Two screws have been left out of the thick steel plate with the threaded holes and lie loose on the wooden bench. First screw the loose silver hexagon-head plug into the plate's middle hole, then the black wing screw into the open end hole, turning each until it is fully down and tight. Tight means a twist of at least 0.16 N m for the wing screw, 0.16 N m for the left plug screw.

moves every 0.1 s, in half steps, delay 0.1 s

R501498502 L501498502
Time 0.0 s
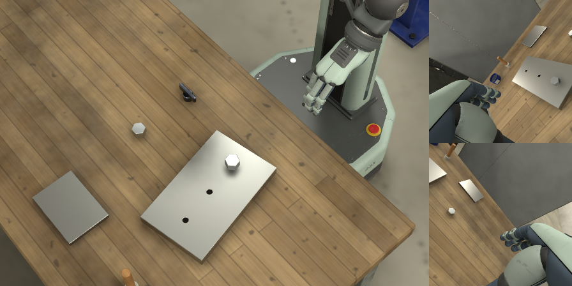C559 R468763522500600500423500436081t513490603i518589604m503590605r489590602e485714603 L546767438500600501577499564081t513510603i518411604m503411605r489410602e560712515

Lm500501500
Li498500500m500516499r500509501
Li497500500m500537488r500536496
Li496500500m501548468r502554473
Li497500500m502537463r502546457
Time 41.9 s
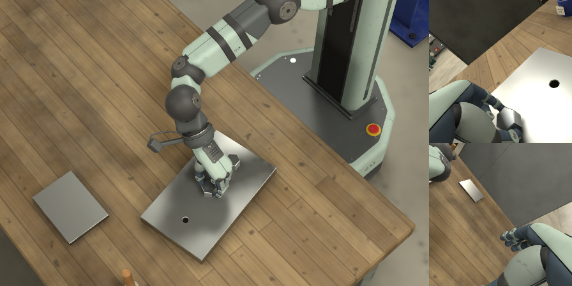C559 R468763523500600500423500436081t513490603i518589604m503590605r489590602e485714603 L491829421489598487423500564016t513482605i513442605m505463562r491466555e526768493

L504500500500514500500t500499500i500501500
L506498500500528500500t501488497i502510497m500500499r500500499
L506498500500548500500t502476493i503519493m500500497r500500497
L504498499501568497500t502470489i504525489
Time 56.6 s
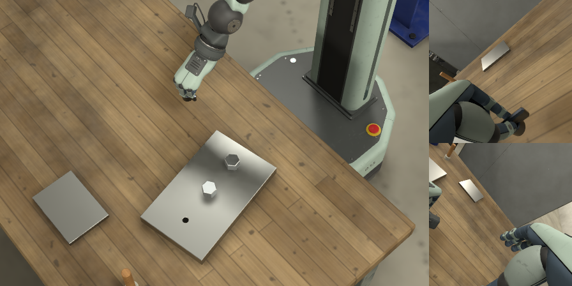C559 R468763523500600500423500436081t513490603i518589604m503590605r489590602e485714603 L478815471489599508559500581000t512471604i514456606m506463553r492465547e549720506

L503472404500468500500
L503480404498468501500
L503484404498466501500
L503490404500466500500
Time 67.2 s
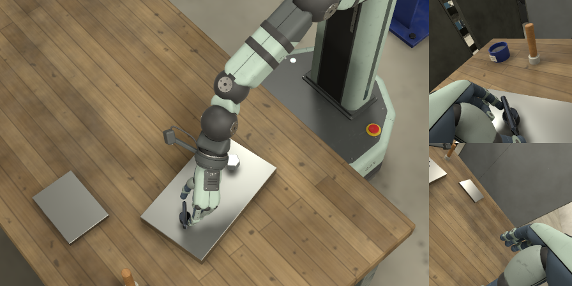C559 R468763522500600500423500436081t513490603i518589604m503590605r489590602e485714603 L479826407456590497478493597030t513491604i512432605m506464562r492466555e542750479

L491496504498500501500i500497500
Li501499500
Li502500500
hold
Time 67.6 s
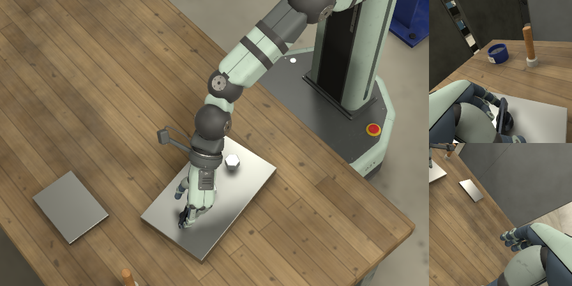C559 R468763522500600500423500436081t513490603i518589604m503590605r489590602e485714603 L477826407455589496477494597033t513491604i511427605m506464562r492466555e540752479

L501498502i502502500
L503498501t500497500i501501500
L506498498500502500500t500495500
L507498497497504499500
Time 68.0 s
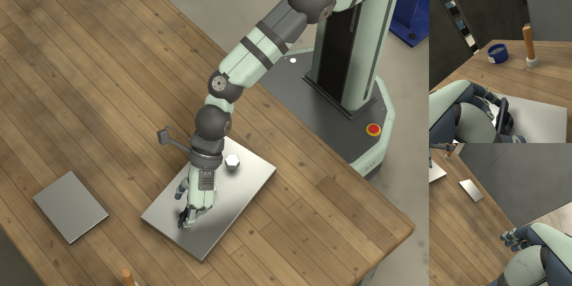C559 R468763522500600500423500436081t513490603i518589604m503590605r489590602e485714603 L477826407455589496478494597032t513490604i512428605m506464562r492466555e540752479

L510500498493506499500t500496500
L510500498490506496500t500496500
L507500497490504496500
L506500498490504497500t500501500i500502500
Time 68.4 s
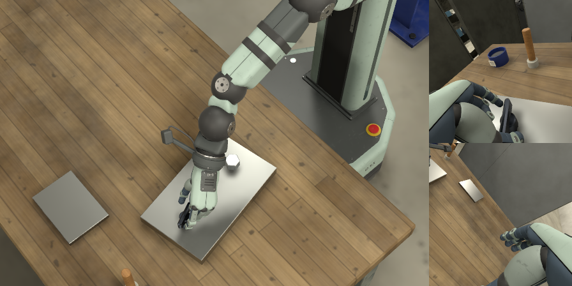C559 R468763522500600500423500436081t513490603i518589604m503590605r489590602e485714603 L478826406457590493482499598026t513485604i513428605m506464562r492466555e541751479

L506500498490504497500t500497499i500507500
L503498497491510495500t500499500i500503500
L501498497494522490500t500498500i500505500
L501498497496536484500i500505500
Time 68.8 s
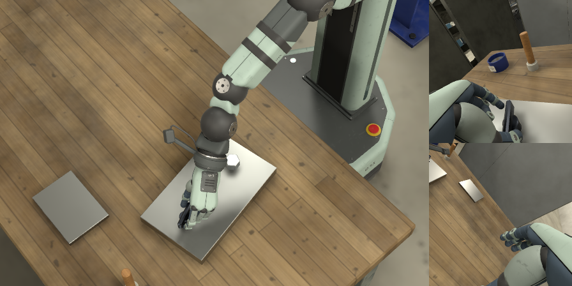C559 R468763522500600500423500436081t513490603i518589604m503590605r489590602e485714603 L479826405460591490489506599022t513483604i513433605m506464562r492466555e540751480

L499496498495554476500t500502500
L499496498490568470500t499501500i500502500
L500496500487572467500t499495500i500503500
L499498503485566467500t500490499i501507499m500500498r500500498
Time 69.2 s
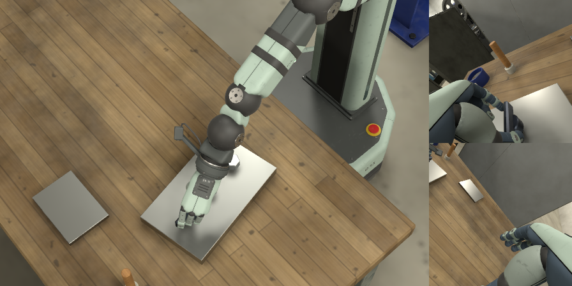C559 R468763522500600500423500436081t513490603i518589604m503590605r489590602e485714603 L479826405476597498533510594022t514485604i513437605m506464562r492466555e543750478

L497498503483554472500t500487498i501510499m500500497
L498496505484544481500t499488497i501510498r500500497
L500498504488534485500t499493498i501506499m500500497
L501498504489526489500t498497499i501505499m500500497r500500498
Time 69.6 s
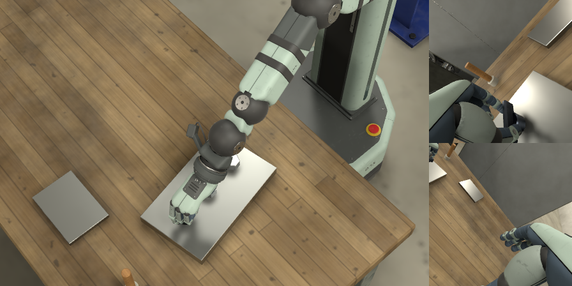C559 R468763522500600500423500436081t513490603i518589604m503590605r489590602e485714603 L478826405493599492568511572012t516477604i512441605m506464559r492466553e543752476

L500498504489526489500t497500500i501503500r500500498
L500498504490526491500t496501500i501502500m500500498
L500498506488526492500i501501500r500499499
L500498506489524494500t496501500i501501500m500500501r500499500
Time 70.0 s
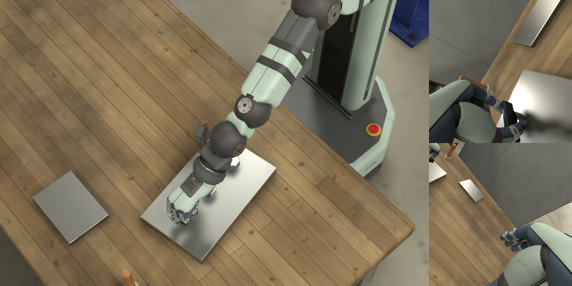C559 R468763522500600500423500436081t513490603i518589604m503590605r489590602e485714603 L479826405498599485581510557014t518479604i512441605m506464556r492466551e543753476

L500498506493516494500i501501500m500500502r500499501
L500498504496510495500t495502500i501501500m500500503r500500502
L500498506497510497500
L500498506495510498500i501500500m500500502r500500502
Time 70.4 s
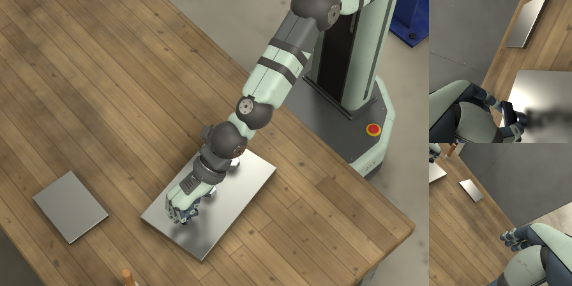C559 R468763522500600500423500436081t513490603i518589604m503590605r489590602e485714603 L479826405500598480588510547015t519479604i512440605m506464558r492466552e543754476

L500500506495510498500t494502501
L500500506497510497500
L500500506497510497500m500500501r500501501
L500500506497512497500
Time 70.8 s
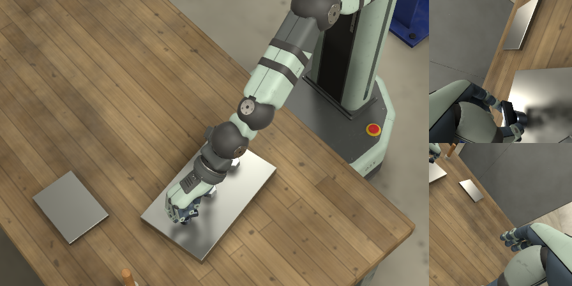C559 R468763522500600500423500436081t513490603i518589604m503590605r489590602e485714603 L479826405501597477590510542015t519479604i512439605m506464560r492465553e543754476

L501498504501498502500
hold
L501498502500498500500
L501498502
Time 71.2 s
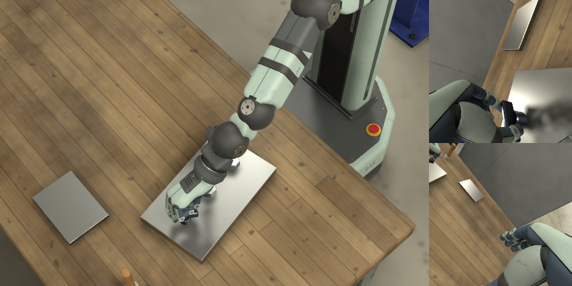C559 R468763522500600500423500436081t513490603i518589604m503590605r489590602e485714603 L479826405500597477590510542015t517479604i512439605m506464560r492466554e543753476

hold
L501498504500504500500
L501498504500510500500
L501498504500516500500t495502500m499500501
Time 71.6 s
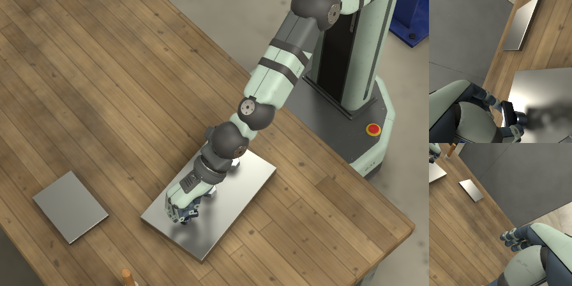C559 R468763522500600500423500436081t513490603i518589604m503590605r489590602e485714603 L478826405500597477591510541015t518480605i512439605m506464560r492466554e543754476

L501498504500520500500
L501498504499520498500
L501498504500498500500
hold
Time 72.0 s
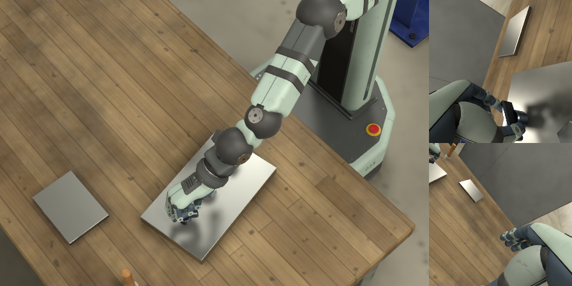C559 R469763522500600500423500436081t513490603i518589604m503590605r489590602e485714603 L479826404498597477595509531015t520479604i512439605m505464561r492466554e545756473

hold
hold
hold
L500498504498492501500
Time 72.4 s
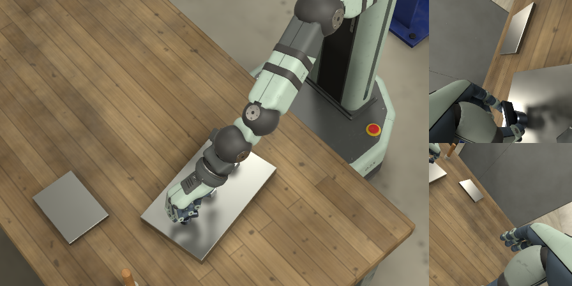C559 R468763522500600500423500436081t513490603i518589604m503590605r489590602e485714603 L479826405498597477593510535016t519480604i512439605m505464561r492466554e544755474

L499496507498482501500t494508501i501495501r500500501
L500496506500478500500t494520501i500482501m500499501
L500494504500480500500t496527499i500475499
L501490502500484500500t499524498i501476497r500500501
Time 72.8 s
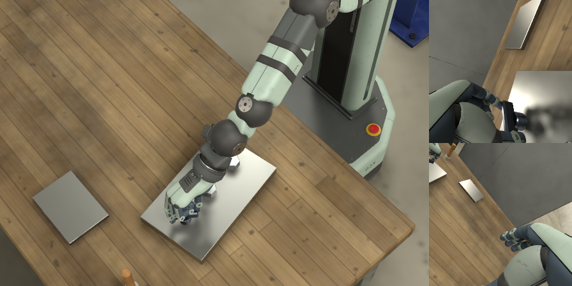C559 R468763522500600500423500436081t513490603i518589604m503590605r489590602e485714603 L478826405501597477588510547033t513491606i512428607m505464561r492466555e542753477

L501484502500488500500i501487497m500500501
L503476501i501495499
L506462504500496500500
L519438516504494500500
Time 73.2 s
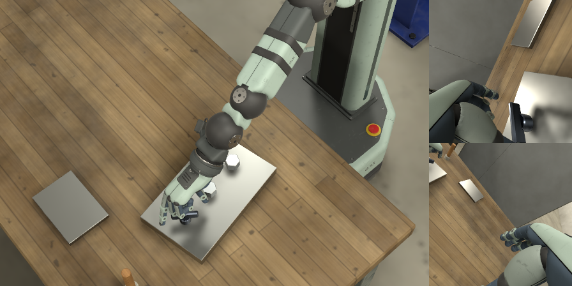C559 R468763522500600500423500436081t513490603i518589604m503590605r489590602e485714603 L478822405503597478584510554061t513510603i513410604m505463562r492466555e541751479

L539418532512492502500
L555416545514492503500
L566426553514492503500
L570436556516492502500
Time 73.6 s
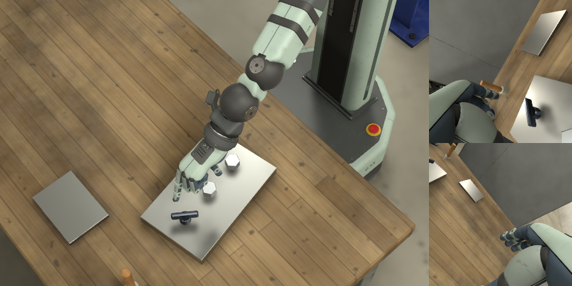C559 R468763522500600500423500436081t513490603i518589604m503590605r489590602e485714603 L487805413502599486580507559061t513511603i513411604m505463563r492466555e547735485

L570442556516494502500
L566452553513494501500
L558460548512494502500
L542470535509494501500
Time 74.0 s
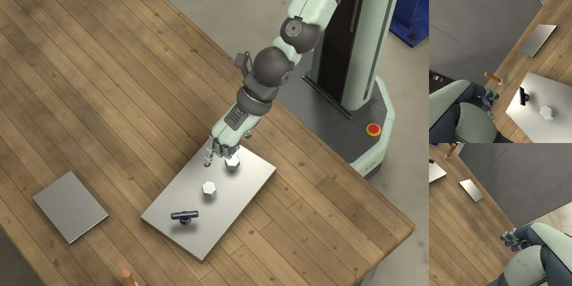C559 R468763522500600500423500436081t513490603i518589604m503590605r489590602e485714603 L502793425501600496577502564061t513511603i513411604m505463563r492466555e558719495

L528482521506496500500
L515492511
hold
hold
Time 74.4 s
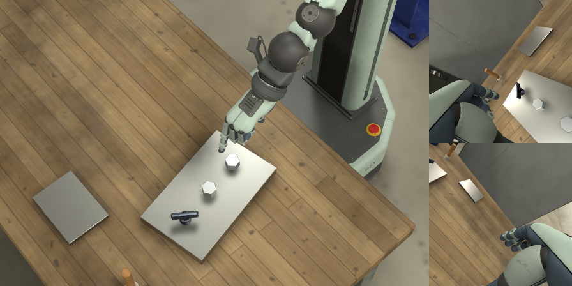C559 R468763522500600500423500436081t513490603i518589604m503590605r489590602e485714603 L507790429500600500576500565061t513511603i513411604m505463563r492466555e564715499

hold
hold
hold
hold
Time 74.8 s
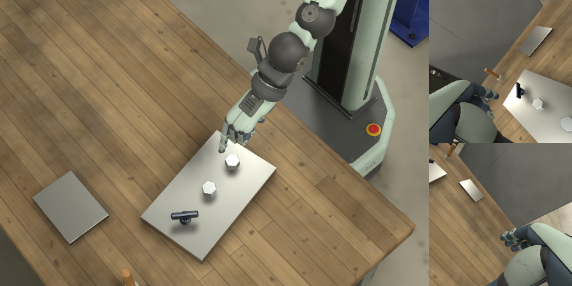C559 R468763522500600500423500436081t513490603i518589604m503590605r489590602e485714603 L507790429500600500576500565061t513511603i513411604m505463563r492466555e564715499

hold
hold
hold
hold
